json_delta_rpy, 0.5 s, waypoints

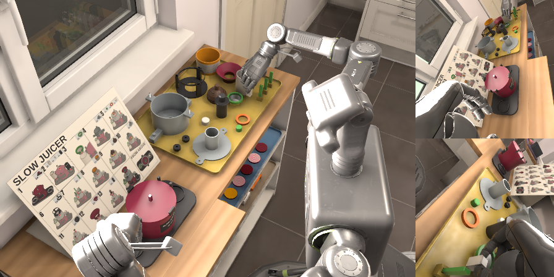R 263 -590 867, 23 -11 -97, 45 90 0, 2, tips 15 36 124, 15 62 125, 7 44 70, -10 40 62, -21 39 56. L 460 259 1153, 0 0 -100, -20 98 0, 30, tips 15 -25 124, 24 -69 125, 6 -69 125, -10 -40 66, -21 -39 60. Base. Camera 261 667 1957, 8 -67 -74, -99 -13 0

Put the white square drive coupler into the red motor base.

{"right": {"position": {"x": 53.8, "y": 76.4, "z": 78.1}, "rotation": {"roll": 0.1, "pitch": 0.0, "yaw": 0.5}, "grip": 0.00, "thumb": {"thumb_x": 0.9, "thumb_y": 10.7, "thumb_z": -3.4}, "index": {"index_x": 1.6, "index_y": -11.0, "index_z": -3.0}, "middle": {"middle_x": 0.0, "middle_y": 0.1, "middle_z": -4.8}, "ring": {"ring_x": 0.1, "ring_y": 0.9, "ring_z": -4.6}, "little": {"little_x": 0.0, "little_y": 0.1, "little_z": -3.2}}, "left": {"position": {"x": 0.3, "y": 0.2, "z": -0.2}, "thumb": {"thumb_x": 0.1, "thumb_y": 0.0, "thumb_z": 0.2}, "index": {"index_x": 0.0, "index_y": -0.1, "index_z": 0.0}, "middle": {"middle_x": 0.7, "middle_y": -0.5, "middle_z": 0.1}, "ring": {"ring_x": 0.0, "ring_y": 0.0, "ring_z": 0.5}, "little": {"little_x": 0.5, "little_y": -0.2, "little_z": 0.2}}, "base": {"forward": 0.1, "left": 0.0, "turn_left": 0.0}}
